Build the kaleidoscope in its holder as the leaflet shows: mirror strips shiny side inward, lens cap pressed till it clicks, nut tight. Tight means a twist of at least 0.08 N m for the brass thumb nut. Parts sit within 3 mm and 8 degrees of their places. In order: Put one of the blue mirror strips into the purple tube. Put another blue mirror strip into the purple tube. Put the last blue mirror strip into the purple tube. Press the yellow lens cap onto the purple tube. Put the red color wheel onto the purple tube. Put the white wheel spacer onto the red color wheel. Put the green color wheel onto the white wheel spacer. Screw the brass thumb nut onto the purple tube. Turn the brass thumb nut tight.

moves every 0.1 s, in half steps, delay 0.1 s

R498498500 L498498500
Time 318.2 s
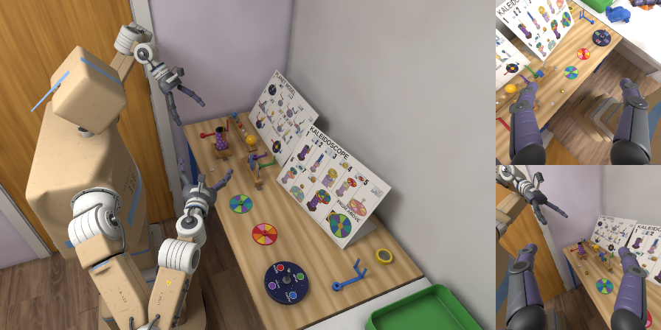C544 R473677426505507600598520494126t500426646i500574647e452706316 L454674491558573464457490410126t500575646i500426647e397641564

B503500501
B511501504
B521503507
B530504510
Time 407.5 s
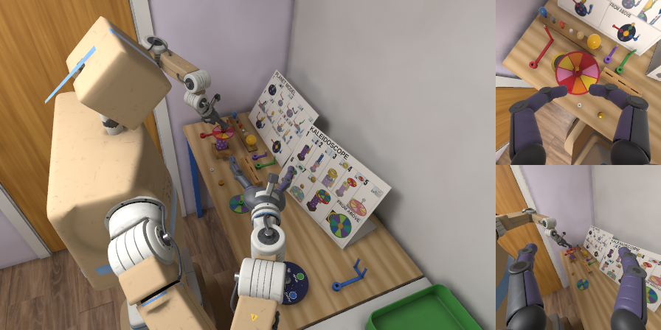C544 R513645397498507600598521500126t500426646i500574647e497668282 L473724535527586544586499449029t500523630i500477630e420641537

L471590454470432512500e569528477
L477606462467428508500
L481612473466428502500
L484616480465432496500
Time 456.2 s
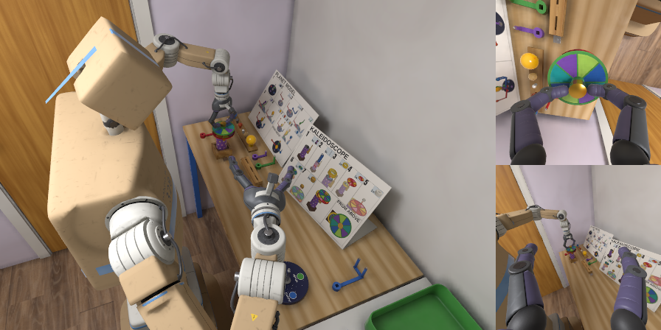C544 R512645397498507600598521501126t500426646i500574647e497668281 L478729544500600500419500441024t500520630i500479630e429639535

Li500500501
Lt500503500i500501500
Lt500501499i500504498
Lt500498498i500509496
L498498498500504500500t500495497i500510495
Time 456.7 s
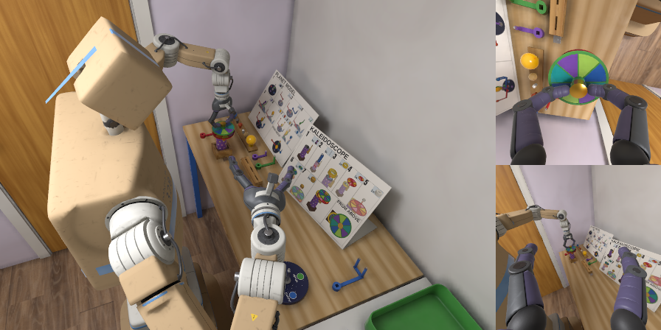C544 R512645397498507600598521501126t500426646i500574647e497668281 L478729544500600500419500441023t500521630i500481630e429639535

L498496498500522500500
L498496498500548500500t500493497i500509496
L498496498500582500500e508488497
L498496498500608500500
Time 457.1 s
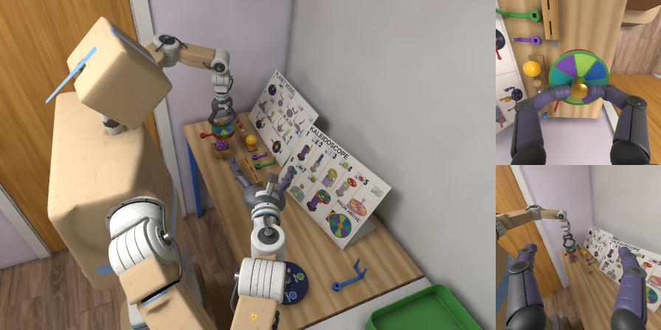C544 R512645397498507600598521501126t500426646i500574647e497668281 L478729544500600500408500460019t500519629i500483629e429639535

L498496498500622500500
L498496498500622500500
L498496500500626500500e509484496
L500498498500624500500
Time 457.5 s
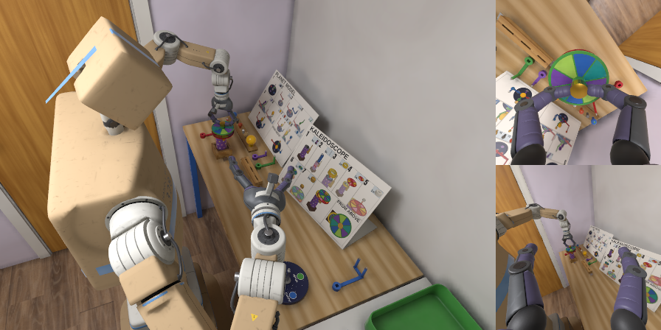C544 R512645397498507600598521501126t500426646i500574647e497668281 L478729544500600500409500542019t500519629i500483630e429636534

L500496498500626500500
L498498498500626500500e508500497
L498496500500624500500
L498496498500624500500e504506499
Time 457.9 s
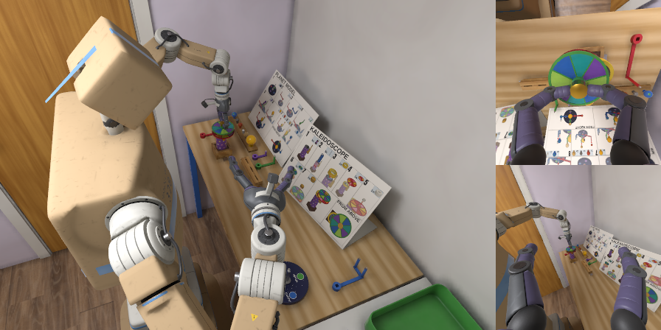C544 R512645397498507600598521501126t500426646i500574647e497668281 L478729544500600499475501597019t500519629i500483630e430634534

L500498498500626500500
L498498498502622500500
L500496498502624500500e504502499
L500498498500624500500
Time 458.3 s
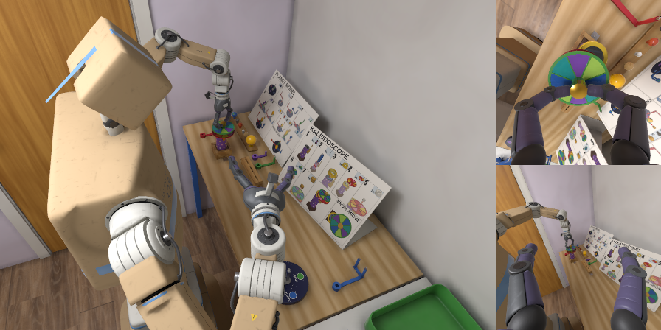C544 R512645397498507600598521501126t500426646i500574647e497668281 L478729544500600500568500574019t500519629i500483630e431634534

L498498498500624500500e504504499
L498496498500624500500
L497498496500626500500e504502499
L500496498500624498500
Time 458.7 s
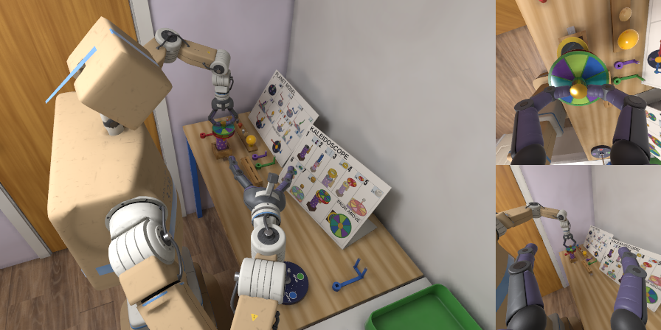C544 R512645397498507600598521501126t500426646i500574647e497668281 L478729544500600500600500495019t500519629i500483630e431634534

L498496498500626498500e500504500
L498496498500622500500
L495498497500602500500
L498496498500576500500e504502499
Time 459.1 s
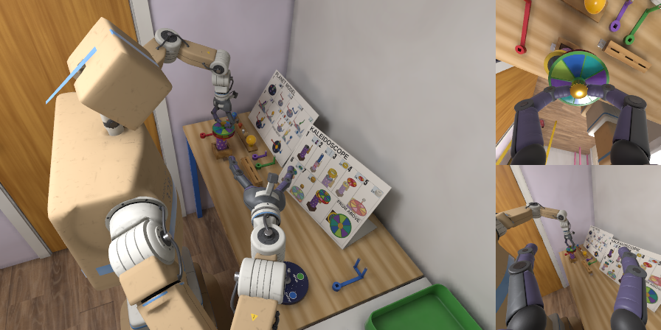C544 R512645397498507600598521501126t500426646i500574647e497668281 L478729544500600500570500428019t500519629i500483630e431634534

L498496498500540500500
L498496498500516500500
Lt500496499i500507498
Lt500498499i500504499
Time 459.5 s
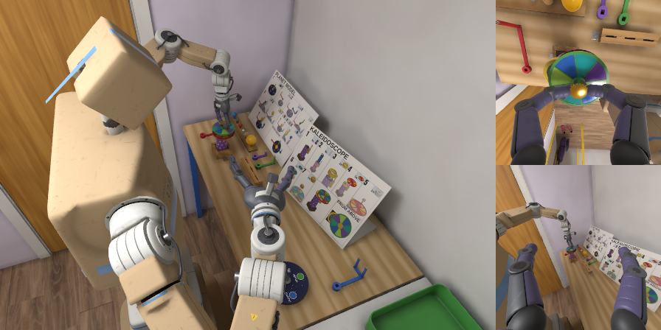C544 R512645397498507600598521501126t500426646i500574647e497668281 L478729544500600500549500413019t500519629i500483630e431634534

Lt500499499i500503499
Lt500499499i500502499
L500498498500494500500t500501500i500499500
L500498498500480500500t500503500i500497500
L498496498500460500500t500505500i500495499
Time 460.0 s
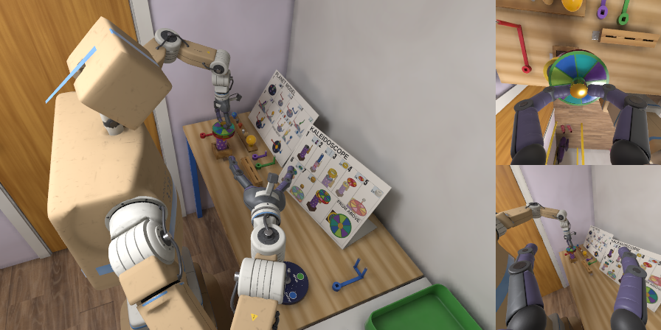C544 R512645397498507600598521501126t500426646i500574647e497668281 L478729544500600500550500413021t500520630i500482631e431634534

L496496499500430500500t500505500i500494500
L498498498500404500500t500503500
L498498498502390500500
L498498498502384500500
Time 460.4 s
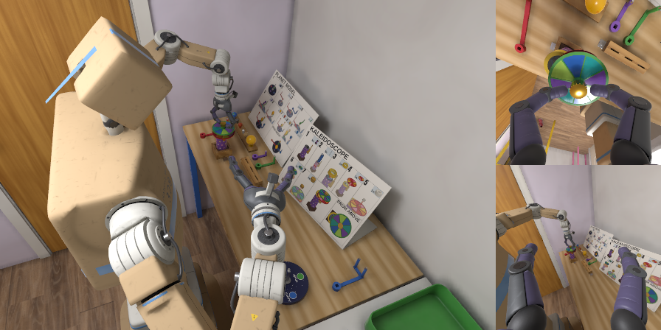C544 R512645397498507600598521501126t500426646i500574647e497668281 L478729544500600499583500445032t500525630i500476630e430636534

L498496498500384500500
L498498498500384500500
L498498498500386500500e506498499
L500498498500384500500
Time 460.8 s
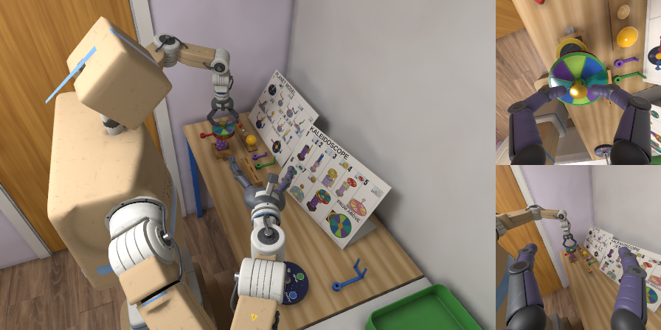C544 R512645397498507600598521501126t500426646i500574647e497668281 L478729544500600500597500523033t500526630i500475630e429639535

L500496498500386500500e508496499
L498498498500384500500
L498496498500384500500e504498499
L498496498500384500500
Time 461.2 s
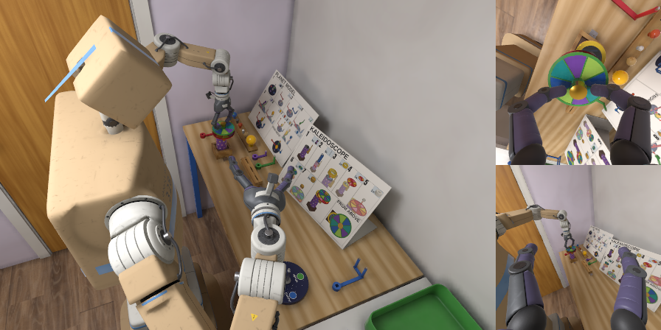C544 R512645397498507600598521501126t500426646i500574647e497668281 L478729544500600500541500591033t500526630i500475631e429639535

L498496498500382500500e504498499
L498498500500382500500
L498496500500384500500e504500501
L498496498500386500500e506496497
